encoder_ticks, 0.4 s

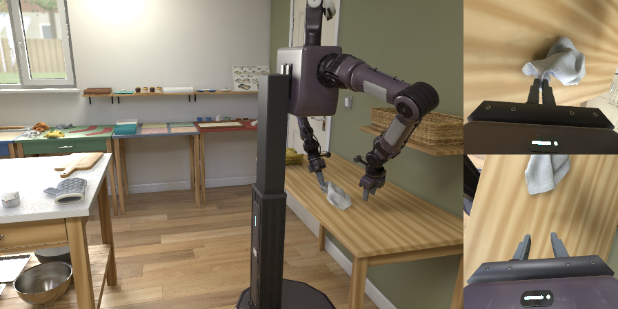R joints 50 72 -111 122 -15 -23 -3, 272 -176 125, 19 37 -91, 88 35 32, 40. L joints 46 63 -121 106 0 -9 -70, 241 173 50, 13 -50 -86, -2 -87 50, 6. Torso joints 933. Base. Camera -589 -1359 676, 21 94 -27, 98 -22 0
2612,2870,783,3435,1877,1783,2012,40,2573,2764,666,3254,2043,1949,1249,6,933,0,0,2048

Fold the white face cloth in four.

2615,2753,777,3447,1823,1633,1921,40,2573,2764,666,3254,2043,1950,1249,7,933,0,0,2048
